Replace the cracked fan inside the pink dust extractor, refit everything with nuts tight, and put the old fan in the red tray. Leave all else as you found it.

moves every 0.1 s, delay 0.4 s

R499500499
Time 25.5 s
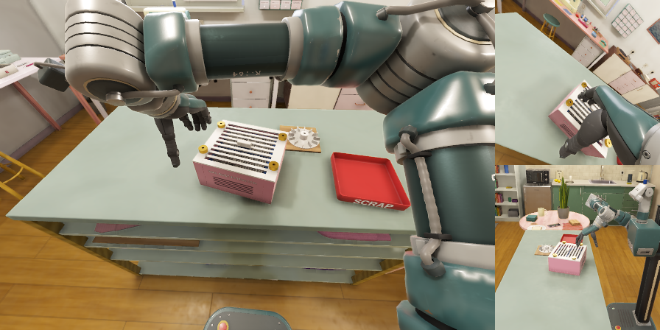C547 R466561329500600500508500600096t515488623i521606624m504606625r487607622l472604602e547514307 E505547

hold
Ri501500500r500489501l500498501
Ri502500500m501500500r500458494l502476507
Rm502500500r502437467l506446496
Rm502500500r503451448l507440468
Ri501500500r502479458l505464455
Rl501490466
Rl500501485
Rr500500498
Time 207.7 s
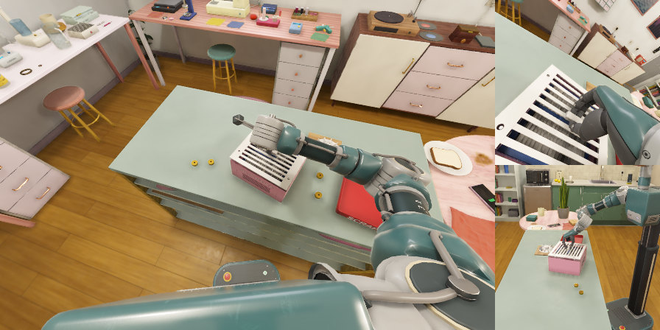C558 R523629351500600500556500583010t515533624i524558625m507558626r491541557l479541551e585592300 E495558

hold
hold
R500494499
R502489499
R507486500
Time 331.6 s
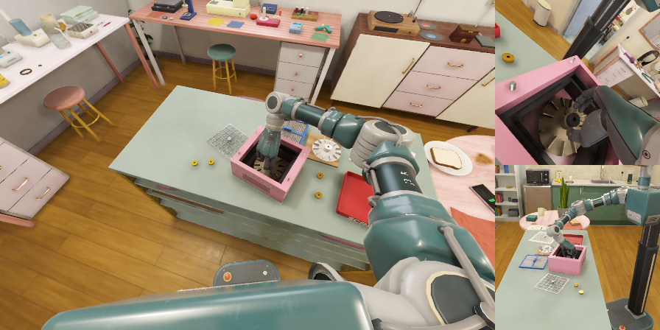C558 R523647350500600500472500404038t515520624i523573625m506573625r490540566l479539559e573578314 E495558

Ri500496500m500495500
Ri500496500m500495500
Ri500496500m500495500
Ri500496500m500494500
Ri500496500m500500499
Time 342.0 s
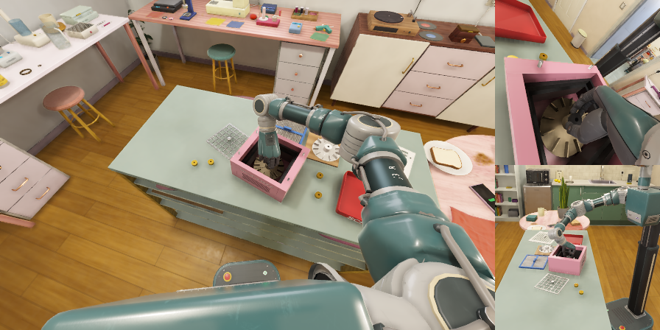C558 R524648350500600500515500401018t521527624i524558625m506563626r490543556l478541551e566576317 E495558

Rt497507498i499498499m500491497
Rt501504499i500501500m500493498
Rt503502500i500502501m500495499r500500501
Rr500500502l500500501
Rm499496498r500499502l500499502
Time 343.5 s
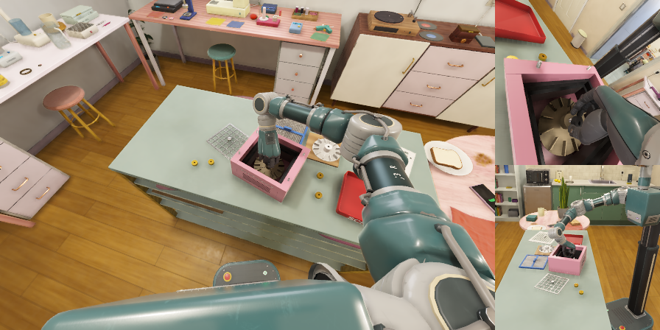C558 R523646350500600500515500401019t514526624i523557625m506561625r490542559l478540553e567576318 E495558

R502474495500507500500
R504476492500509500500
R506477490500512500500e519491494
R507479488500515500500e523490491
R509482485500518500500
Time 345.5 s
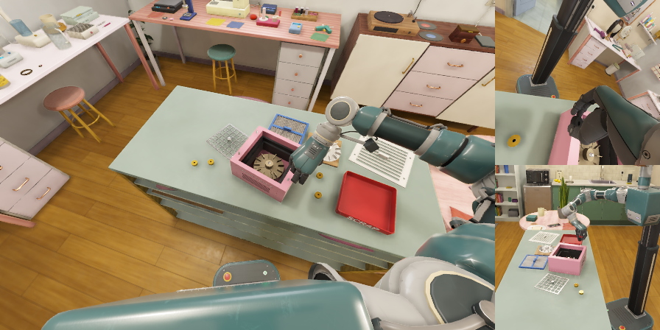C558 R546627318500600500424500435019t515526624i523557625m506561626r490542560l479540554e616562276 E495558

R509520485500519500500
R507522487500519500500
R506524489500518500500
R505526491501518500500
R503529492501516500500
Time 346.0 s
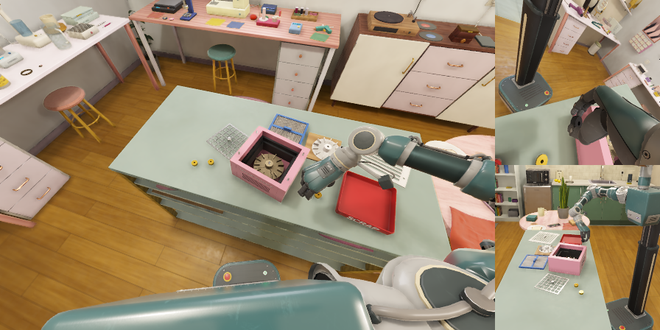C558 R552634309500600500407500462019t515526624i523557625m506561626r490542560l479540554e621558263 E495558

R502530493500514500500
R501529496500511500500
R500525498500508500500
R499518499501505500500
R499512498501503500500t499504500l500500501
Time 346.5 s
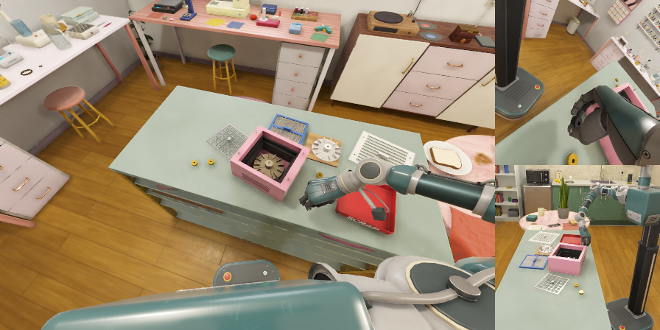C558 R555650303500600500400500497019t515526624i523557625m506561626r490542560l479540554e623556256 E495558

R499507498
R499504499t499503500m500497499
Rt500501500m500499500l500500499
R498500500500499500500t500499499i500501500m500501500
Rt500498499i500502500m500502500
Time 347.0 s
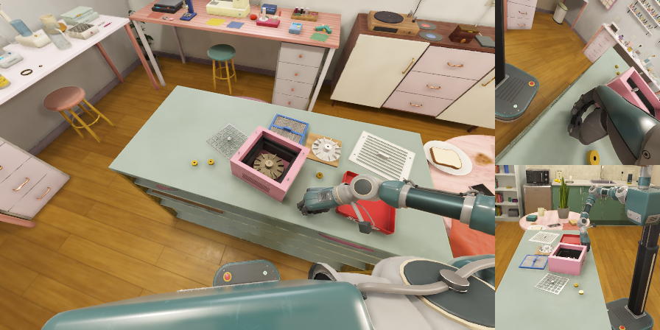C558 R556661302500600500400500509019t515525624i523557625m506561626r490542560l478540555e622560258 E495558

R499499499t500498500i500503500m500503500
Rt500497500i500503500m500503500
Rt500493500i500512500m500510499r500500502l500500502
Rt500493500i500514500m500511499r500498503
Rt500496501i500511501r500498503
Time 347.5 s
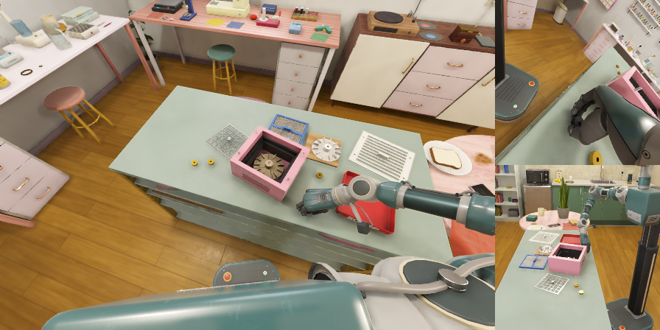C558 R556661303500600500400500508021t515524624i523559625m506562626r490542560l478540554e622560259 E495558

R498499499t500501500r500499503l501500502
Rt500502500
Rr500500502l500500502
Rr500500502
hold
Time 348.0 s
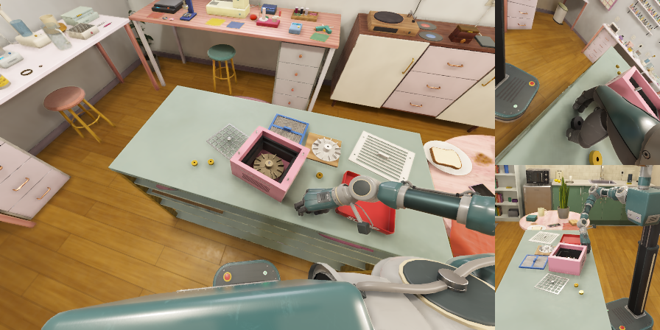C558 R556661303500600500400500508042t515517625i523574625m506574625r490540563l478540556e622560258 E495558

hold
R499493499l501499501
R499486500
R498476500
R497468500500501500500
R497465502500503500500
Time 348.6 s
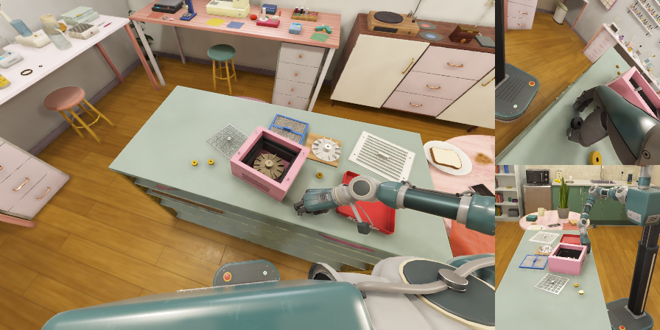C558 R556660302500600500400500508041t515519624i523574626m506575625r490540566l478540559e622560258 E495558

R496467504500504499500
R494470506500506500500
R492471508500508500500t500499500i501501500m500501500
R492474509500509500500
R490476511500509500500
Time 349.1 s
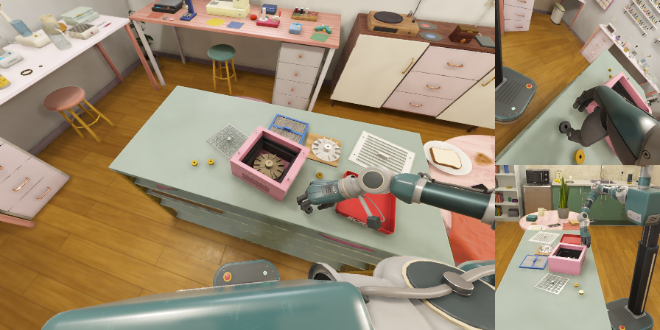C558 R555646304500600501401500511041t515519624i523574626m506575625r490540566l479539559e623554254 E495558

R489480513499509500500
R488483514500509500500
R487485517500509500500
R485486519500509501500
R483488521500509501500
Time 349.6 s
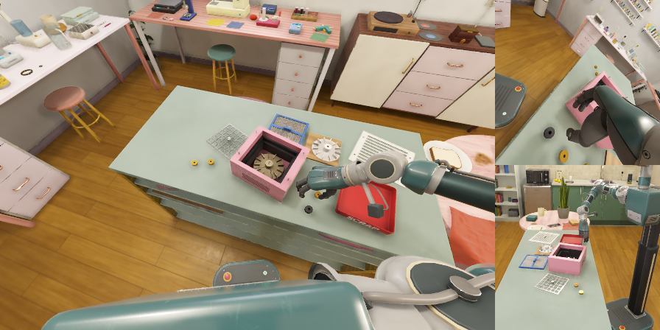C558 R551632309500600500403500525043t515518624i524575626m506576625r490540566l479539559e624550250 E495558

R482491523500509500500
R480494526500510500500
R477496530501510500500e492512530
R472497537501509500500
R468498542500509500500
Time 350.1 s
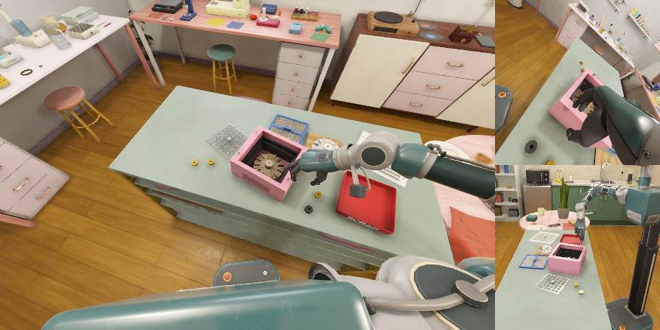C558 R544625320500600500409500541043t515518624i524575626m506576625r490540566l479539559e623554256 E495558

R468502541500509500500
R472503536501509500500
R478505528501509500500
R484507520501509500500
R491509511500508500500
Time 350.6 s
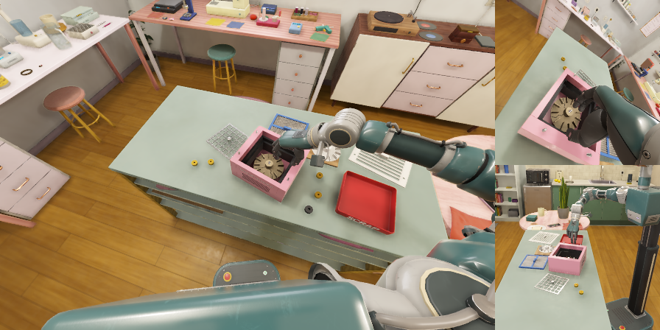C558 R531624339500600499417501556043t515518624i524575626m506576625r490540566l479539559e616562275 E495558

R496509504500506500500
R498507500501504500500
R499504498
hold
R499500499
